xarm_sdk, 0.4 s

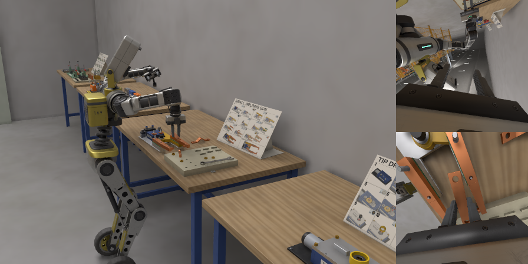R 364 -170 957, 1 0 -100, 100 -7 1, 23. L 354 216 1244, -20 -98 -6, 88 -21 43, 56. Base. Camera -375 -2223 1664, 38 88 -30, 92 -39 0
right.set_servo_cartesian([364.3, -169.8, 956.7, 179.5, -0.1, 85.7])
right.set_gripper_position(181)
left.set_servo_cartesian([353.9, 216.0, 1243.5, 98.6, 64.4, -3.8])
left.set_gripper_position(432)
base.move(0.0, 0.0, 0.0)

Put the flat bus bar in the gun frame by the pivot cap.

right.set_servo_cartesian([316.6, -81.4, 964.1, 179.6, -0.4, 81.0])
right.set_gripper_position(0)
left.set_servo_cartesian([353.9, 216.4, 1243.7, 98.5, 64.4, -3.8])
